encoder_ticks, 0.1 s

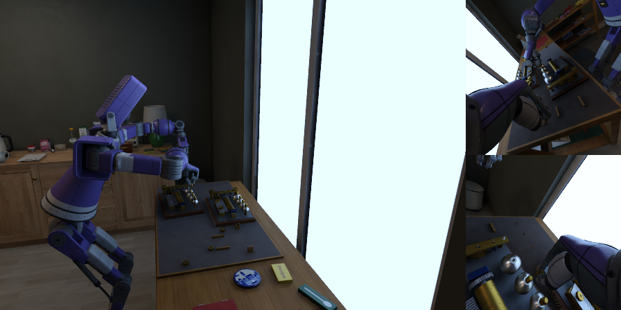R joints 109 19 -93 108 46 -69 67, 492 85 144, 2 1 -100, 87 49 2, 2, tips 15 35 124, 16 59 125, 7 45 63, -10 43 56. L joints 121 73 -95 68 128 -86 -87, 473 432 205, 0 0 -100, -17 99 0, 0, tips 15 -41 124, 23 -50 125, 6 -50 125, -10 -41 61. Torso joints 417. Base. Camera 317 -1503 748, 25 93 -27, 97 -26 0
3293,2269,988,3272,2575,1265,2813,2,15,35,124,16,59,125,7,45,63,-10,43,56,3423,2882,967,2825,3509,1068,1060,0,15,-41,124,23,-50,125,6,-50,125,-10,-41,61,417,0,0,2048

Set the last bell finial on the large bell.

3282,2183,984,3220,2555,1247,2844,0,16,45,121,17,48,121,7,45,63,-10,43,56,3424,2882,968,2826,3509,1067,1061,0,15,-45,123,23,-48,124,6,-48,124,-10,-41,61,417,0,0,2048
